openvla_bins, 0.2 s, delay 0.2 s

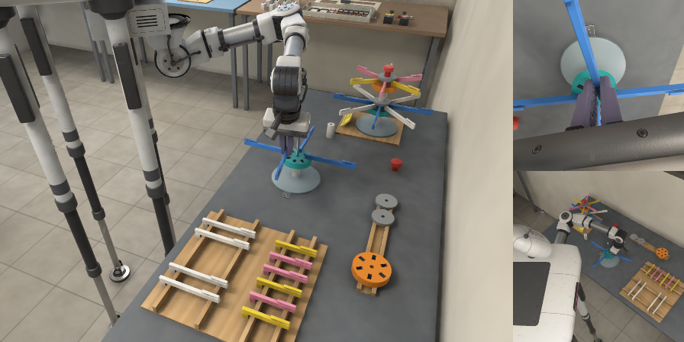R 82 -58 1036, 6 65 76, -96 -16 21, 7. Base. Camera 1538, -1 -79 -61

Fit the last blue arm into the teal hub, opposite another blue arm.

130 133 134 128 132 131 0 128 128 128
